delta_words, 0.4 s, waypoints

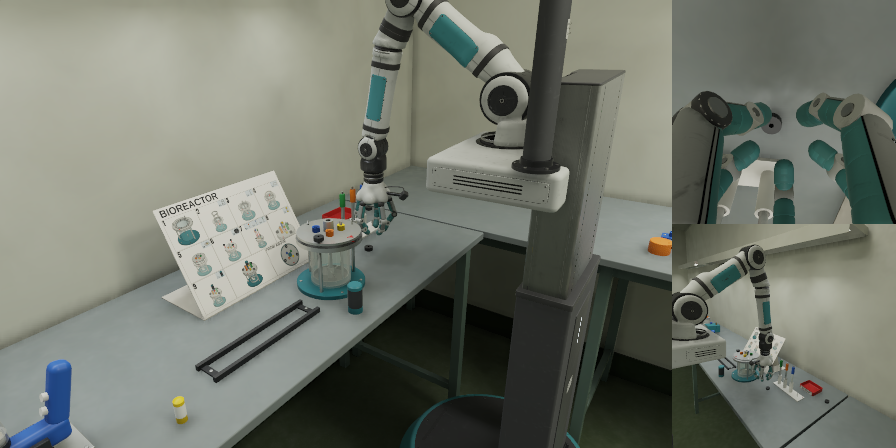R 97 579 1369, 1 100 0, -100 1 -8, 44, tips 0 -30 147, 28 -9 146, 18 24 146, -18 24 147, -29 -9 146. Base. Camera 673, -1 38 92, 100 4 0

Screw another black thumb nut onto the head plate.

R right 15 down 31 away 22 ccw 16 close 1t500500500i500500500m499499500r501499500l500500500 B500500500
